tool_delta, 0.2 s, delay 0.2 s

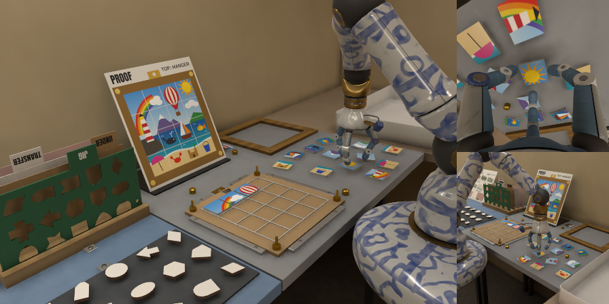R 334 464 1072, 0 100 0, -100 0 6, 57, tips 0 -37 146, 32 18 146, -31 18 146. Base. Camera 1321, -2 37 93, 100 6 0

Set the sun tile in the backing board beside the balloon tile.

R500500500500500500492t500501500i498499500m501499500 B500500500
